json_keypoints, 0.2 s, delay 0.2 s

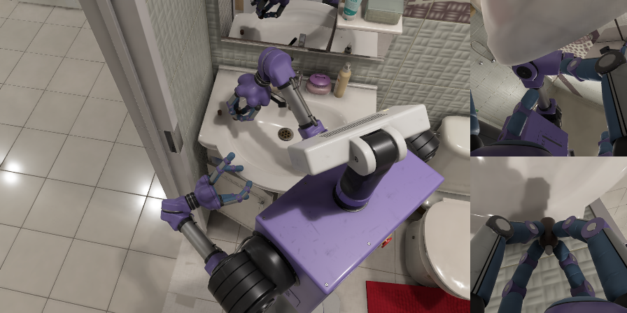R 577 -178 971, 27 35 -90, 25 87 41, 22, tips 0 -22 179, 21 0 179, 0 19 178, -20 -1 178. L 387 -37 903, -26 -96 10, 96 -27 -12, 50, tips 0 35 179, 141 0 162, 0 -35 179, -146 0 158. Camera -78 351 2085, 40 -31 -86, -64 -77 -3
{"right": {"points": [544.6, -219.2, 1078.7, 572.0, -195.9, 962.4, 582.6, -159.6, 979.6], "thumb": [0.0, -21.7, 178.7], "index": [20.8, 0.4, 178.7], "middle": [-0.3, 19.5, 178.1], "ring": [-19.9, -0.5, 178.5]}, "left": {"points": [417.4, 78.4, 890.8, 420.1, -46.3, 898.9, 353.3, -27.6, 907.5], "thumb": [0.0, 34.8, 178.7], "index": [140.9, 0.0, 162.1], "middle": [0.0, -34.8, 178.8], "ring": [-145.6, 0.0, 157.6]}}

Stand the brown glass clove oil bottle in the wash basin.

{"right": {"points": [615.4, -237.0, 1088.4, 637.9, -227.0, 970.2, 652.0, -205.8, 977.6], "thumb": [0.0, -11.3, 173.1], "index": [5.7, -0.6, 170.6], "middle": [0.0, 7.3, 171.8], "ring": [-6.5, -1.3, 171.1]}, "left": {"points": [417.4, 78.3, 890.9, 420.2, -46.5, 899.1, 353.2, -27.7, 907.7], "thumb": [0.0, 34.5, 178.6], "index": [146.2, 0.0, 157.0], "middle": [0.0, -35.2, 178.9], "ring": [-145.6, 0.0, 157.8]}}
